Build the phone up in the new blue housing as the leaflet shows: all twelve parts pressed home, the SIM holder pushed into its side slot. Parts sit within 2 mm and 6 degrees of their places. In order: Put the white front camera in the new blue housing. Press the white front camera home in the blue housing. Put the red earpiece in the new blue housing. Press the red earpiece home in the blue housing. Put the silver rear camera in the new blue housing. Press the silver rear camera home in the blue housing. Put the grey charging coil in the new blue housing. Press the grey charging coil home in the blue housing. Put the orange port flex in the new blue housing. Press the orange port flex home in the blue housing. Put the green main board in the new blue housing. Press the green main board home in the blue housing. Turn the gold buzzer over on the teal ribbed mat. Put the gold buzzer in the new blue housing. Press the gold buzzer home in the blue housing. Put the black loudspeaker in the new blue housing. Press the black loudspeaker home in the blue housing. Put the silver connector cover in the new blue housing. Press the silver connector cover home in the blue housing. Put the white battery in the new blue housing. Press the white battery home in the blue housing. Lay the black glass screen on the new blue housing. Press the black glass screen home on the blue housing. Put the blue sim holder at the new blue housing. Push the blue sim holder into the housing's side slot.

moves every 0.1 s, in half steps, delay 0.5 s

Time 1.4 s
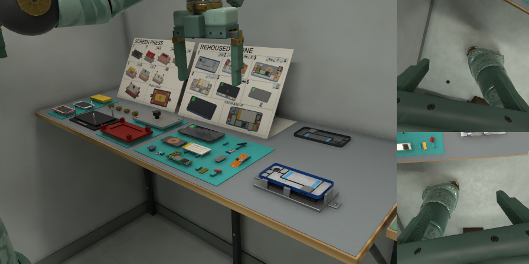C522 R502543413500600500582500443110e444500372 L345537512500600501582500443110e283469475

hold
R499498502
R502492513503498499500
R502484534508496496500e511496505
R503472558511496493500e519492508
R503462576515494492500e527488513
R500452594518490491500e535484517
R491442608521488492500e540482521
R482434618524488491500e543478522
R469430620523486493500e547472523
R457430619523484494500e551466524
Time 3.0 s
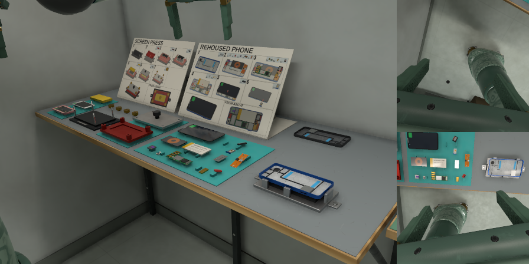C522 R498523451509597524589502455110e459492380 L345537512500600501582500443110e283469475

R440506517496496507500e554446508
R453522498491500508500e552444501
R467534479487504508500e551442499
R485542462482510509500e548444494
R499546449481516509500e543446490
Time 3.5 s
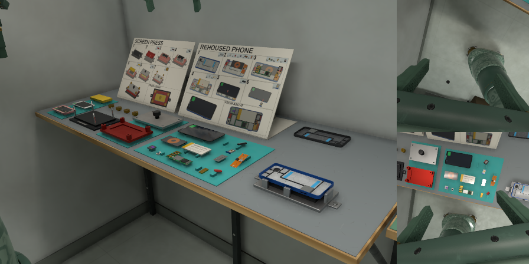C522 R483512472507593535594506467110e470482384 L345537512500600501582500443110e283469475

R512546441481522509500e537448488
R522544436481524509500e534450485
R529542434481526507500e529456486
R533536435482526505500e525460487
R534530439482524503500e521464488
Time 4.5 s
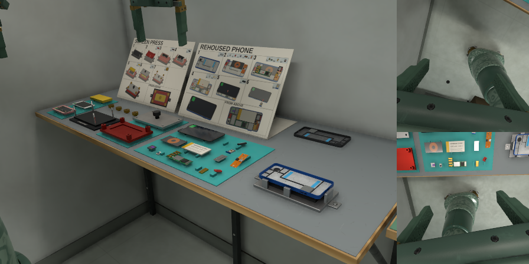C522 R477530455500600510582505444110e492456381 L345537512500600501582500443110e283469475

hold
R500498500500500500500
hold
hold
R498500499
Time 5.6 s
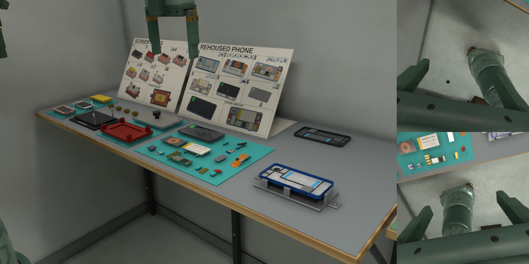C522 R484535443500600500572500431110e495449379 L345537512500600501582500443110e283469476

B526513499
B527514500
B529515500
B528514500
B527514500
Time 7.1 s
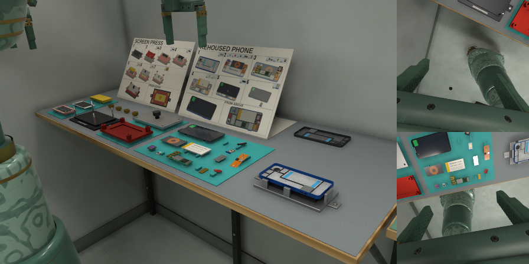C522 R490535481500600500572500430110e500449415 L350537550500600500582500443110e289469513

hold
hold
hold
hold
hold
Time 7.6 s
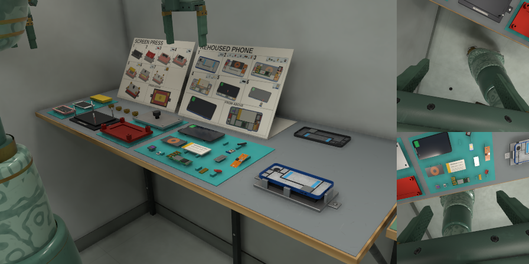C522 R490535481500600500572500430110e500449416 L350537550500600501582500443110e289469514

hold
Re503502499 Le497502501
R500498500 L500498500
Re503506497 Le497508503
Re505508497 Le497510503
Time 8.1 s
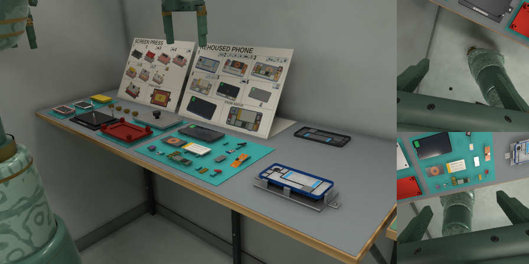C522 R490535481500600500572500430110e500449416 L350537550500600501582500443110e289469514

Re506510495 Le494512505
Re506510495 Le494510506
Re506512495 Le494512506
Re506512495 Le494514506
R499498497e506514495 L500498500e494514506
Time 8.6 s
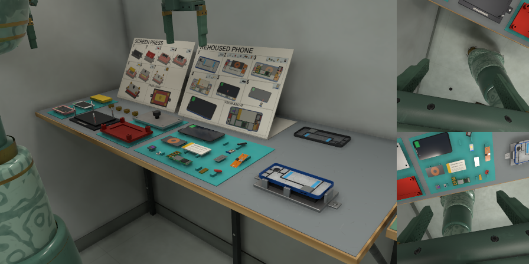C522 R490535481500600500572500430110e501451415 L350537550500600501582500443110e288470514

Re506516495 Le496516507
Re506518495 Le493518508
Re506518495 Le493520508
R500498500e506518495 L500498500e495520509
Re506520495 Le495520509
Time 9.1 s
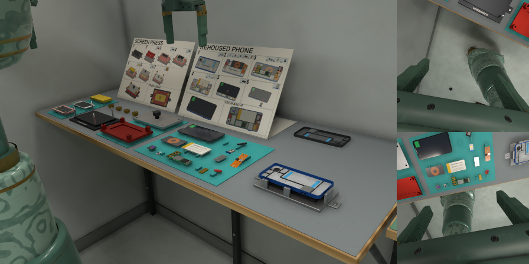C522 R490535481500600500572500430110e502453415 L350537550500600501582500443110e287473516

Re506520495 Le495520509
Re506520495 Le495520509
Re505520497 Le497520510
Re505520497 Le497520510
Re505520497 Le497522510
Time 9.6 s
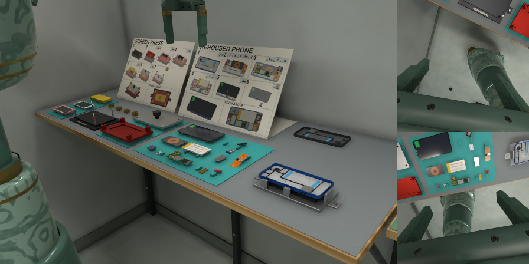C522 R490534481500600500572500430110e504458413 L350536550500600501582500443110e285477518

Re505522497 Le497524510
Re505522497 Le497524510
Re505522497 Le499524510
Re503522497 Le500524508
Re503522499 Le500522508
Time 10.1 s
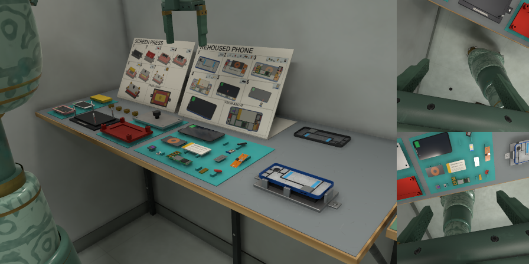C522 R490534481500600500572500430110e505463412 L350536550500600501582500443110e284483520

Re503520499 L500500500e501522509
R499500497e503520499 Le501524509
Re503520499 Le501524509
Re502522501 Le501524509
Re502522501 L500500500e503526509
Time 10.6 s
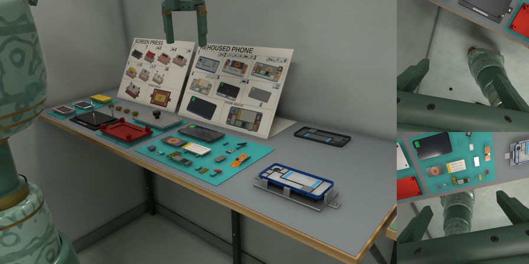C522 R490534481500600500572500430110e506469411 L350536550500600501582500443110e283489522

R500500500e502520501 Le503524509
Re502520501 Le503526509
Re502522501 Le503526509
Re502520501 L500500500e504522508
Re501516503 Le504518508
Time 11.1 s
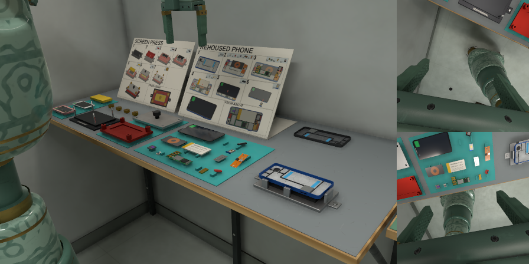C522 R490534481500600500572500430110e507474411 L350536550500600501582500443110e284495525

Re501512503 Le504516508
Re501512503 Le503516505
R498500499e500510500 Le503512505
Re501506498
hold
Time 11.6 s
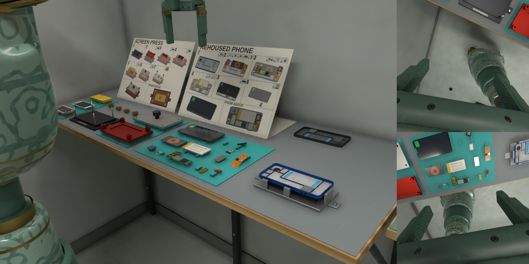C522 R490534481500600500572500430110e508480411 L350536550500600501582500443110e284501527

R502500501e499506502 L500500500e501506503
hold
hold
hold
hold
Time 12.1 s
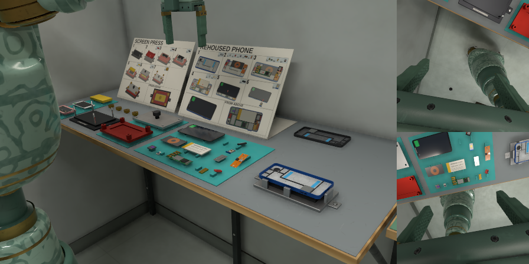C522 R489534481500600500572500430110e508483411 L350536550500600501582500443110e285505528

hold
hold
hold
R498506499
R498514499e502516501 L499498497e503508503
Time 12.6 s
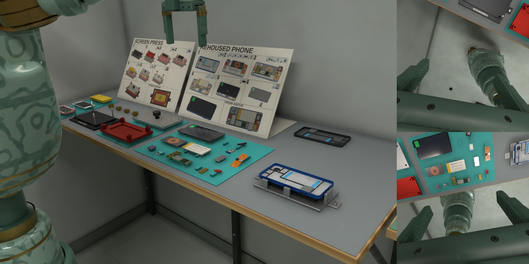C522 R490535481500600500572500430110e508483411 L350536550500600501582500443110e285505529

R500524500e504526501 Le505516506
R503532499e504534501 L500498500e506518508
R500534500e504536501 Le505518510
R500536500e506538502 Le505520510
R498536499e506538502 Le507520511
R499534497e506536502 L500500500e506518508
R501530498e504532501 Le504512508
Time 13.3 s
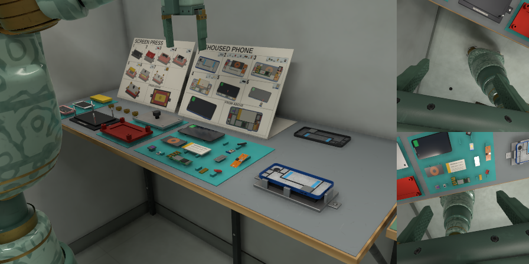C522 R490539481500600500572500430110e508488411 L350536550500600501582500443110e286508530

R501522498e502524501
R499516497e504518501 L500502500
hold
hold
hold
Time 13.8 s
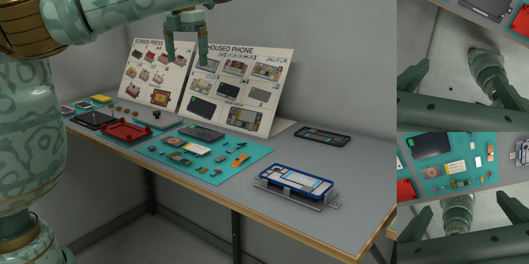C522 R490548481500600500572500430110e510498412 L350536550500600501582500443110e287512532

R500500500
hold
hold
R500508500e500504500 L500510500e494496498
R500524500e501516503 L500524500e494506498
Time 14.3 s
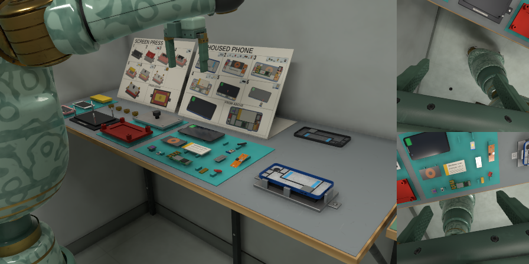C522 R489551481500600500572500430110e510500412 L350537550500600500582500443110e288513532

R500540500e505530504 L500538500e494524498
R502550501e506538502 L500550500e494532498
R500552500e507538504 L500550500e496534499
R498542499e505534504 L500540500e497532501
R500530500e505528504 L500530500e499530504
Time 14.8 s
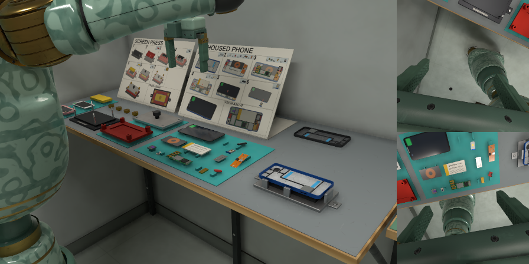C522 R490552481500600500572500430110e510501412 L351538550500600501582500443110e287513532

R501536498e507536504 L498536499e501536504
R501546498e509544505 L498546499e499544504
R500546500e509544505 L500548500e501546504
R500544500e509542505 L500544500e500546506
R499542497e509542505 L499542497e501546504
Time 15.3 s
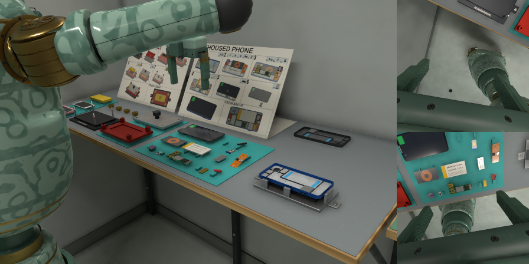C522 R490564481500600500572500430110e512510412 L351550551500600500582500443110e286522532

R499538497e510540503 L499538497e500546506
R499524497e508532502 L499526497e502540507
Re502512501 L499510497
hold
hold
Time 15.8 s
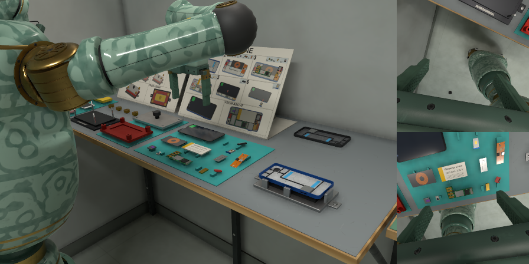C522 R490574481500600500572500430110e514519413 L351560551500600500582500443110e286531533

L499502497
hold
R498502499500498500494
R491506501500488500500
R484512505500474500488
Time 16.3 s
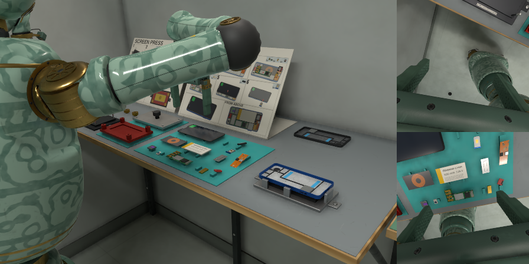C522 R490579481500600500572500430110e515525413 L350566550500600501582500443110e286539533

R474520511500458500500
R463528512500444500487
R458530514500436500500
R458530514500434500488
R460530515500434500500
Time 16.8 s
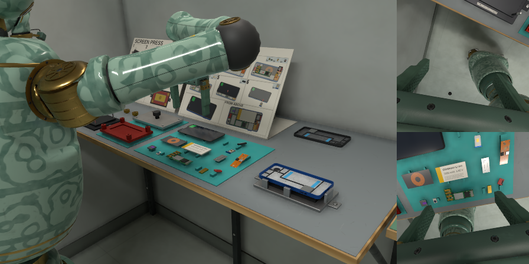C522 R489581481500600500576500435092e515526414 L350566550500600501582500443110e285539533

R460530513500436500488
R460530513500436500500
R460530515500436500488
R460530515500436500500
R460528513500436500488
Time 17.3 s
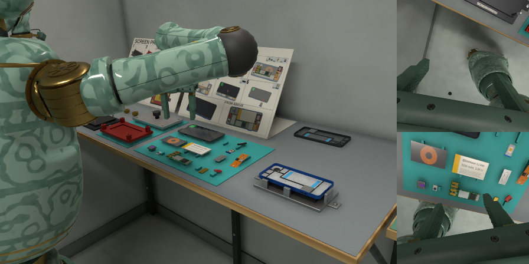C522 R480587485500600500597500477067e515531421 L350566550500600500582500443110e286539533

R465526510502436501500
R472524508502438501497
R479534508500454500500e492542519
R477546507500474500500
R484546505500490500500
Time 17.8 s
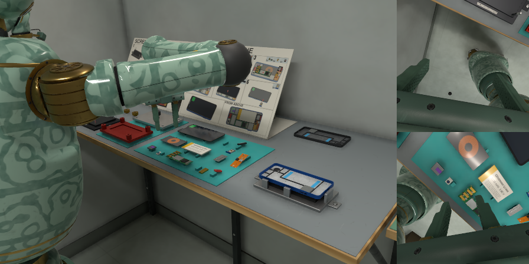C522 R469595489500600499594500535043e513538432 L350566550500600500582500443110e286539533

R491536503
R497518501
R500506500
R501500498
hold
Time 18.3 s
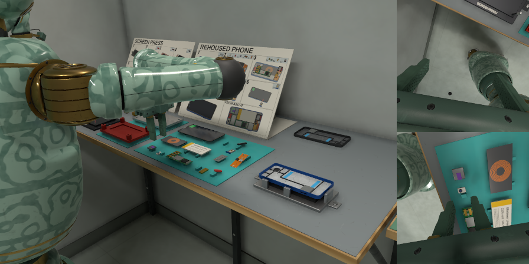C522 R462604491500600499568500573028e511548438 L350566550500600500582500443110e286539533

hold
hold
R500508500
R499518502500502500497
R499526502500504500500
R500526500502504501500
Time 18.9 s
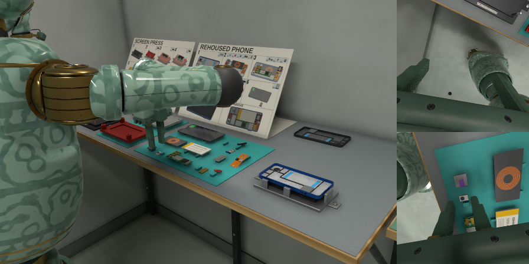C522 R461609492500600500568500574028e510552439 L350566550500600500582500443110e286539533

R500522500
R500516500
R500508500
hold
hold
R498500499500500500496
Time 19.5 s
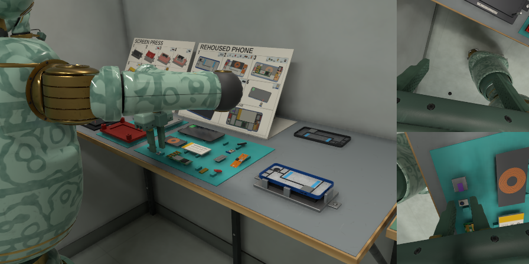C522 R461614492500600500569500572025e510555439 L350566550500600500582500443110e286539533

hold
hold
hold
R501498498500500500497
hold
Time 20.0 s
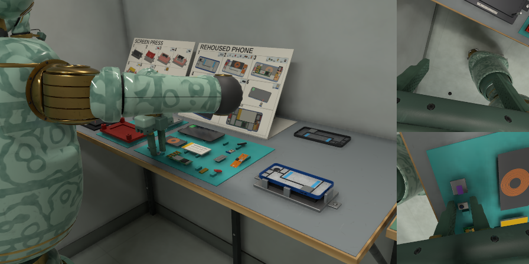C522 R461616492500600500569500572025e510556438 L350566550500600500582500443110e286539533

R500500500500500500496
R500500500
hold
hold
R500480500500500500497
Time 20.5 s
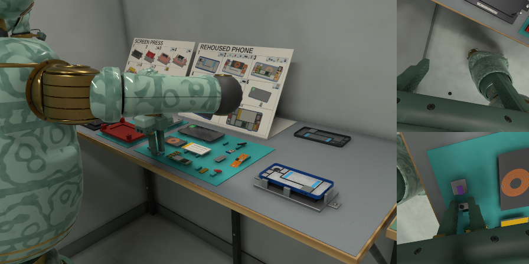C522 R461616492500600500569500572018e509557438 L350566550500600500582500443110e286539533

R501460498
R506444494
R519442485
R548460467
R573484447
R590496434
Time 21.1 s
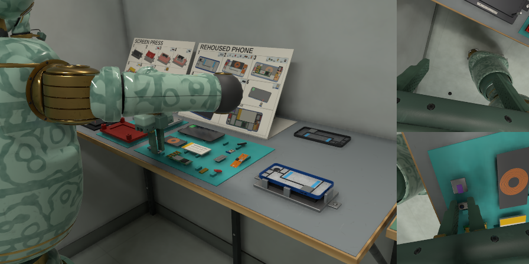C522 R461614492500600500569500572016e510556439 L350566550500600500582500443110e286539533

R593498430499500497500
R595500431
R594500433
R595500431
R595500431499502497500
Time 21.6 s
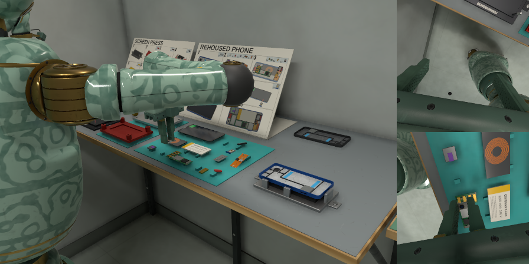C522 R473604484500600500569500572016e514548428 L350566550500600500582500443110e286539533

R595500431
R595500431
R596498434499500497500
R594500433
R589500436
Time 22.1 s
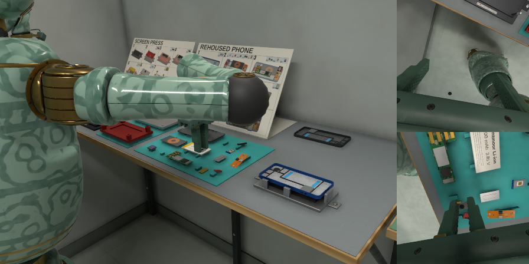C522 R500604464501600500569500572016e516547393 L350566550500600500582500443110e285539533

R579502443
R557506459
R532508477
R516506488
hold
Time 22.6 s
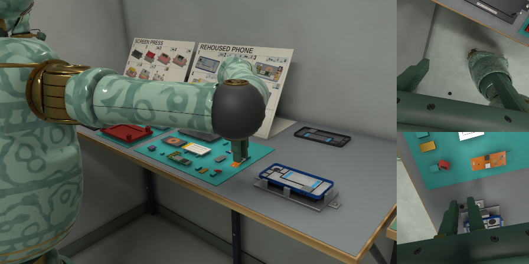C522 R522604448501600500570499572016e511545378 L350566550500600500582500443110e285539533

R500500500
hold
hold
hold
R498506499
